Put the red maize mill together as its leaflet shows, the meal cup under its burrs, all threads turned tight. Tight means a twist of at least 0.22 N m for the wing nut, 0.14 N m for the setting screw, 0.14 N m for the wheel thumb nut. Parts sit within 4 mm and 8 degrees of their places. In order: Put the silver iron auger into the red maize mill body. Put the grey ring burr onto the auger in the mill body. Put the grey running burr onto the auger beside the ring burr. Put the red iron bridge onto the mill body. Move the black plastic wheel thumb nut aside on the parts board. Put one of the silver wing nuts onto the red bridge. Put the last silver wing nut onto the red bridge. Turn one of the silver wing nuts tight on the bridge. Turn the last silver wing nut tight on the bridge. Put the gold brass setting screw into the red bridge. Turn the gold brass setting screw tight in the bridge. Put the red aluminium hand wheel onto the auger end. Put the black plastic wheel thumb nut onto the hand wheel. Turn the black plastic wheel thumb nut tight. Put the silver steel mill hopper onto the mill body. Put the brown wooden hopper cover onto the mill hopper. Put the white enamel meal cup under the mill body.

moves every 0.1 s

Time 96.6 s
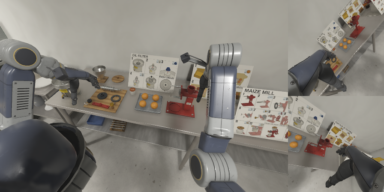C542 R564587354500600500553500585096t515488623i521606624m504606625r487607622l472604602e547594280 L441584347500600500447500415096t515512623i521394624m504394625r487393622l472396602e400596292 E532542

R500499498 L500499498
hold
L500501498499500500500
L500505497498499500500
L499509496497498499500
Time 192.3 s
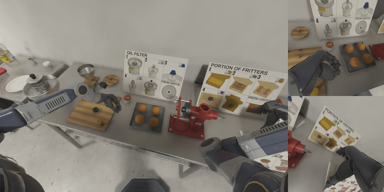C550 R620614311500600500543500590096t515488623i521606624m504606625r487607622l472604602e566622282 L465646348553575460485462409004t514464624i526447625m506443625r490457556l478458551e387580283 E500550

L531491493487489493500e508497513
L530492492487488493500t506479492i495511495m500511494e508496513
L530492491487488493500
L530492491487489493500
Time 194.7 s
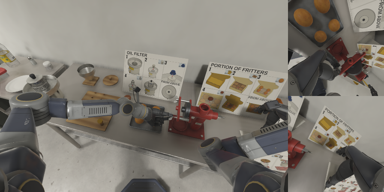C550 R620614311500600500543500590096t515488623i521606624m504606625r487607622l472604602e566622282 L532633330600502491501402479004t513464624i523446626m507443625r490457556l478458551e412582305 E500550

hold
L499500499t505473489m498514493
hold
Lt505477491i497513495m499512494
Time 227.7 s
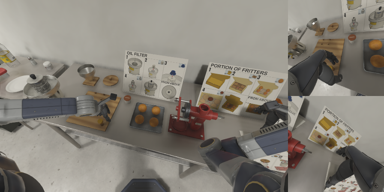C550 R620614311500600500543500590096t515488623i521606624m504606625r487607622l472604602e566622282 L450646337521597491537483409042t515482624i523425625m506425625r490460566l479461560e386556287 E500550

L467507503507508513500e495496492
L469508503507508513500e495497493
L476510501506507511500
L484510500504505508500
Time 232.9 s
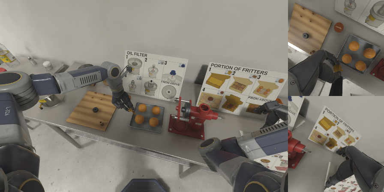C550 R620614311500600500543500590096t515488623i521606624m504606625r487607622l472604602e566622282 L482639345558565451552424460020t515471624i524436626m506435625r490457556l478458551e411565308 E500550

L529496503487489491500e520515509
L529497502487489491500
L529497501487489491500
L529497501487489491500
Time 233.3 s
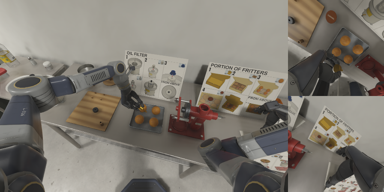C550 R620614311500600500543500590096t515488623i521606624m504606625r487607622l472604602e566622282 L498637346575544451545411489020t515471624i524436626m506435625r490457556l478458551e418572311 E500550

L529497501487489492500
L529498501486489492500
L530498500487489491500e521514504
L530498498487489491500
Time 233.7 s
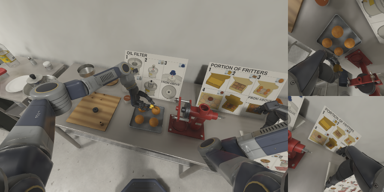C550 R620614311500600500543500590096t515488623i521606624m504606625r487607622l472604602e566622282 L511635347587524458533407515020t515471624i524436626m506435625r490457556l478458551e427579313 E500550

L529499497487489492500
L529500496487489492500
L528500495488490492500
L523500494491492493500
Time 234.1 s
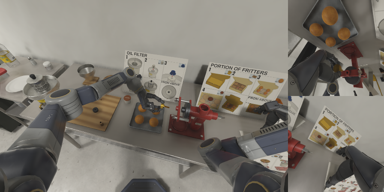C550 R620614311500600500543500590096t515488623i521606624m504606625r487607622l472604602e565622282 L525634347595506470518409537020t515471624i524436626m506435625r490457556l478458551e434586312 E500550

L517500494494494495500
L509499496497497498500
Li497519493
hold
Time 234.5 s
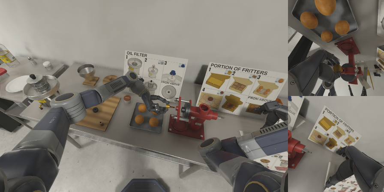C550 R620614311500600500543500590096t515488623i521606624m504606625r487607622l472604602e565622282 L530634346597500475512411543020t515471624i524437626m506435625r490457556l478458551e435589311 E500550

hold
hold
hold
L498499498
hold
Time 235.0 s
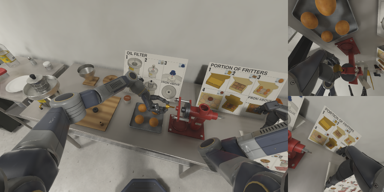C550 R620614311500600500543500590096t515488623i521606624m504606625r487607622l472604602e565622282 L530634346597500474512411543020t515471624i525437626m506435625r490457556l478458551e435589311 E500550

L498499499
hold
hold
L504500498500501501500e507495503
L509501497500501502500
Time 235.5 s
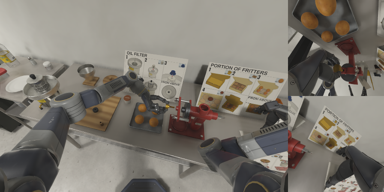C550 R620614311500600500543500590096t515488623i521606624m504606625r487607622l472604602e566622282 L530634345597501474513411543020t515471624i525437626m506435625r490457556l478458551e436588312 E500550

L512500497
L512499496
L511499496
L510499496
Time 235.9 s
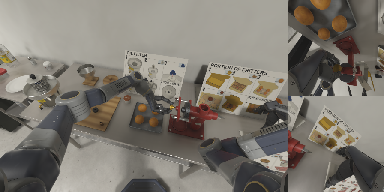C550 R620614311500600500543500590096t515488623i521606624m504606625r487607622l472604602e565622282 L535635344596502473514411543020t515471624i525437626m506435625r490457556l478458551e440588312 E500550

L505499497
L501499498
hold
hold
L500499498500500499500t503476491i496516494m500514494
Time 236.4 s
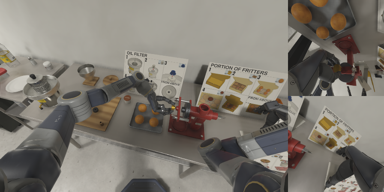C550 R620614311500600500543500590096t515488623i521606624m504606625r487607622l472604602e566622282 L537635344596502474514411543020t515471624i525437626m506435625r490457556l478458551e441588312 E500550

L500500499503499497500t503480493i497514495m500511495
L500500499520499493500t502483495i497512496m500510496
L500499499539500489500t502485496i498511497m500509497e462507490
L500499499549500487500t502483496
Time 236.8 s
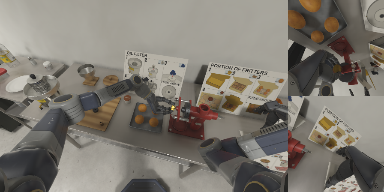C550 R620614311500600500543500590096t515488623i521606624m504606625r487607622l472604602e566622282 L537635344597500474504401515021t515472624i524437625m506436625r490457556l478458551e431590310 E500550

L500498499551500487500t502482495
L500497498552500486500e473528473
L500497498552500486500t502484495i498510496m501507497
L500497498546499488500
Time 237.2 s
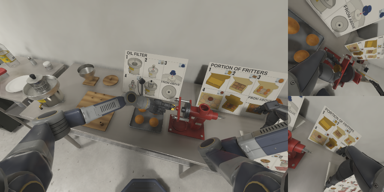C550 R620614311500600500543500590096t515488623i521606624m504606625r487607622l472604602e566622282 L537635344596500474484421441021t516472624i524437626m506436625r490457556l478458551e419603298 E500550

L501497498538499490500
L501496498533500490500t502480494i498513496m500510496e523551450
L501497498531500491500t504474491i497515495m499514495e536549446
L501497498531500491500t505471489i497516494m499516493e542538452
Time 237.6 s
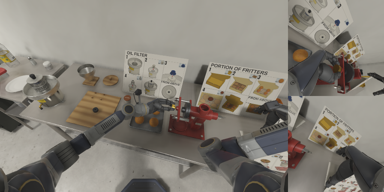C550 R620614311500600500543500590096t515488623i521606624m504606625r487607622l472604602e566622282 L538634344597500474476464410020t513472624i524438625m506435625r490457556l478458551e427624276 E500550

L500498498530500492500t507472490m499515494e540524464
L500499497530500491500t505479494i499511497m500511496e535514477
L500500497532500491500t501492498i500504499m500504499e531507489
L500499497535500491500t499500500i500499500m500499500e529502500
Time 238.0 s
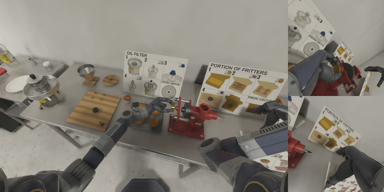C550 R620614311500600500543500590096t515488623i521606624m504606625r487607622l472604602e565622282 L537634344597501474474512404021t514473624i524438625m506436625r490457556l478458551e442631265 E500550

L500499497531500491500t499502500i499498500m500497500e525499507
L500499498506500498500t499503500i499497500m500496500
L500500499480500505500t499503500i500496500m500496500
L499500499469500508500m500498500
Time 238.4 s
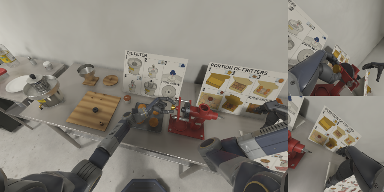C550 R619614311500600500543500590096t515488623i521606624m504606625r487607622l472604602e565622282 L537634343597500474475529408027t513475624i523435625m505432625r490457556l478458551e446632264 E500550

L499499499467500509500t500501500i500497500r500501501l500501501
L498498500468500508500t501500500i500497500m501500500r500501502l501502503
L499499501469499508500t502500500r500502506l501502505
L500499501468500509500r500501504l500500504
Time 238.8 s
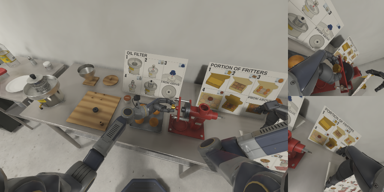C550 R620614311500600500543500590096t515488623i521606624m504606625r487607622l472604602e566622282 L538634344597500474475473407031t514477624i523430625m506430625r490458559l479461554e442632265 E500550

L499499500466500509500l500500502
L498500499465500509500m500499500r500500502l500500502e502493520
L499500500461500510500
L500500500453500512500r500500502
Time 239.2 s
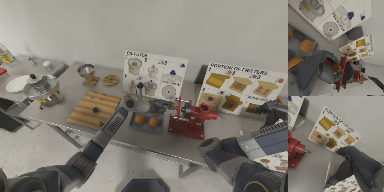C550 R620614311500600500543500590096t515488623i521606624m504606625r487607622l472604602e566622282 L538634344597500474482426435032t515477624i523430625m506430625r490459562l478461557e441628274 E500550

L499501500448500514500r500500502l500500502
L499501500447500514500r500500502
L500500499448500514500t500495500i500505500m500505500r500501503l501500502
L500499499450500513500
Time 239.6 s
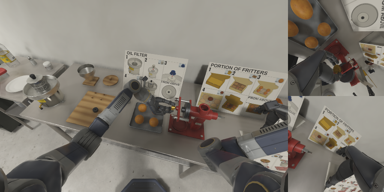C550 R620614311500600500543500590096t515488623i521606624m504606625r487607622l472604602e565622282 L537635344597500475500400498032t515476624i523430625m506430625r490459564l478461559e446616293 E500550

L500498498459500510500t500495500i500505500m500505500
L499498498478501505500i500501499m500501499
Lt502485496i499507498m500508497r500500498l500500498
L499499498500500500500t503473490i498513496m499514494r500500497
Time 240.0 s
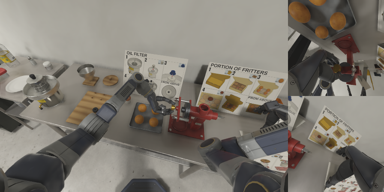C550 R619614311500600500543500590096t515488623i521606624m504606625r487607622l472604602e565622282 L537635344597500474512411544023t515472624i523435625m507433625r490460566l479461559e452608300 E500550

Lt504468487i498516495m499516493r500500497l501500497
Lt503470487r500500497
L499500499508500498500t503469487i498516494m499517493r500500497l501500498
L499500499526500493500r500500497l500500498e482518484
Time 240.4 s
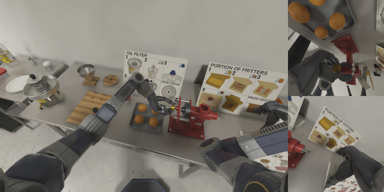C550 R619614311500600500543500590096t515488623i521606624m504606625r487607622l472604602e565622282 L537635344597500474511409540020t515470624i524436625m505434625r490460562l479461556e452609299 E500550

L498499499542500489500r500500497l500500498
L498499498550500487500t503470488i498514496m501515494r500500497l500500498
L499499498553500486500t502471489l500499498
L499498498554500486500t501472489i498513496m501514494r500499498l500499498
